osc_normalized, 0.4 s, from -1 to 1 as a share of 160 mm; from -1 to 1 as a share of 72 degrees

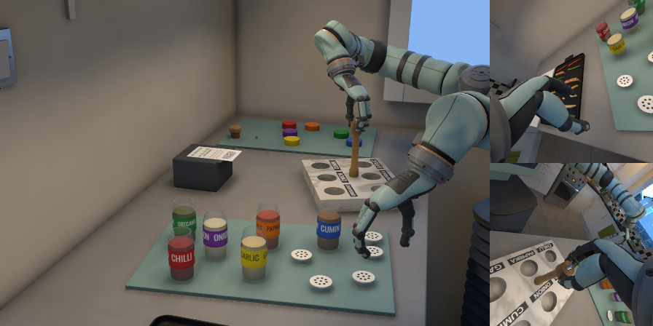R 463 -228 161, 0 0 -100, -1 100 0, 24, tips 12 21 104, 20 57 106, 5 56 106. L 697 240 137, 0 0 -100, -100 0 0, 55, tips 12 -5 104, 20 -73 106, 5 -73 105. Base. Camera 1140 850 530, -33 -88 -35, -93 36 -1

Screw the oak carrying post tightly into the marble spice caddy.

[-0.009, -0.001, 0.001, 0.000, 0.004, -0.539, 0.85, 0.011, 0.063, -0.017, -0.004, -0.029, -0.007, 0.000, -0.022, -0.014, -0.003, -0.001, 0.003, 0.000, 0.000, 0.000, -0.36, 0.000, 0.000, 0.000, 0.000, 0.000, 0.000, 0.000, 0.000, 0.000, 0.000, 0.000, 0.000]
